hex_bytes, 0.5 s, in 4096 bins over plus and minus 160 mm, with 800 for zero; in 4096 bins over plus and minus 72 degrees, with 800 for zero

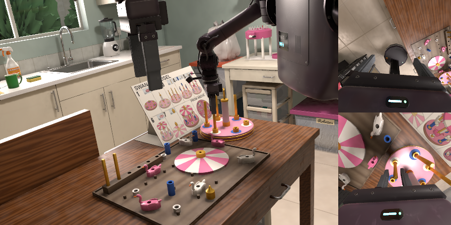R 132 452 1348, 0 100 0, -2 0 100, 32. L -51 108 541, 0 100 0, -26 0 96, 110. Base. Camera 586, -4 31 95, 99 13 0

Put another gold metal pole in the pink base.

C006656DB800800800B5C808804804800800800000800800800
